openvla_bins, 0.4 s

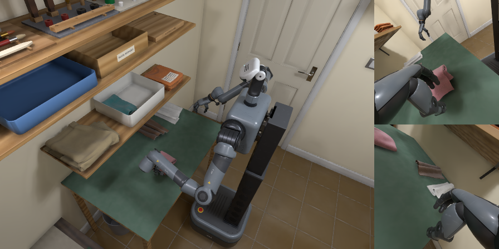R 111 -109 1904, -12 69 71, -99 -10 -7, 48, tips 17 14 124, 27 79 125, 6 79 124, -15 79 121. L -177 282 1474, -6 68 73, -34 68 -65, 45, tips 17 -16 123, 26 -78 125, 6 -78 125, -15 -78 121. Base. Camera 1365, 7 -70 -71

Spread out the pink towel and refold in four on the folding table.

128 128 128 128 128 128 129 128 128 128 128 128 128 128 128 128 128 128 128 132 126 134 133 97 96 114 128 127 128 128 129 128 128 129 128 128 130 128 128 128 128
